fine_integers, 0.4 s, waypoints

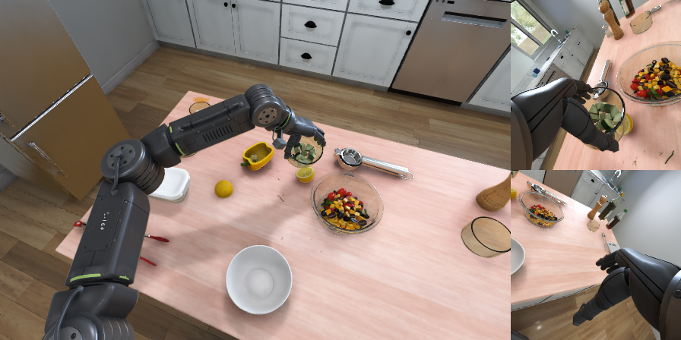R 346 36 1216, 0 0 -100, 100 0 0, 81, tips 13 -10 103, 18 89 104, 3 90 105, -11 90 102, -24 88 86. L 578 479 1103, 6 -4 -100, -100 7 -6, 81, tips 14 8 104, 18 -95 100, 3 -92 105, -11 -89 102, -23 -85 87. Camera 299 104 1651, 21 54 -81, 92 -39 -3
34649,3611,121572,22204,22215,-48,8060,1252,-1035,10329,1775,8898,10428,330,8962,10528,-1055,8989,10218,-2368,8784,8577,57793,47910,110267,-21345,22828,-1059,8060,1410,752,10355,1796,-9539,10038,325,-9229,10525,-1051,-8923,10240,-2338,-8472,8698

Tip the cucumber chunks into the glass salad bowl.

34646,3609,121574,22207,22220,-22,8060,1252,-1034,10329,1776,8898,10428,330,8961,10529,-1056,8989,10218,-2368,8783,8577,61976,40069,110239,-17612,24432,1228,7382,1128,-2070,10450,1617,-6477,10620,493,-6661,10600,-801,-8118,10405,-2336,-8457,8705
